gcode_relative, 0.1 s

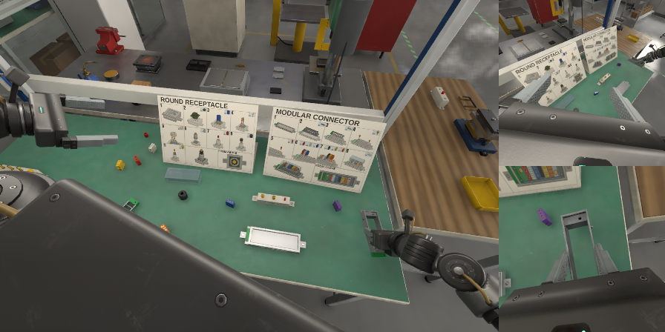R 545 -235 82, 51 22 -83, 40 -92 0, 47. L 307 508 474, 77 -41 -49, -53 -84 -13, 110. Base. Head 27 54. Camera 116 33 826, 52 27 -81, 45 -89 0

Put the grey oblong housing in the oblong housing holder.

T1 G91 G1 X-0.2 Y0.4 Z11.0 A0.0 B0.0 C0.0 S37.5
